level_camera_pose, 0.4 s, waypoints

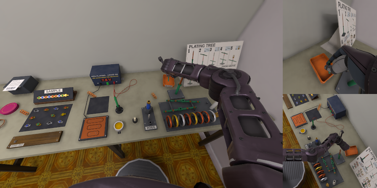R 189 464 548, -18 90 39, 92 1 40, 0, tips 13 32 104, 14 45 105, 5 37 57, -8 35 50, -18 34 46. Base. Head 7 51. Camera 561, 0 78 63, 100 0 0
R547616387482590539592501540000t500500500i500500500m500500500r500500500l500500500 B500500500 E500500

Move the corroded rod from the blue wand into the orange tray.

R553620392485591538593500536000t500505499i501496498m500500499r500500499l500500499
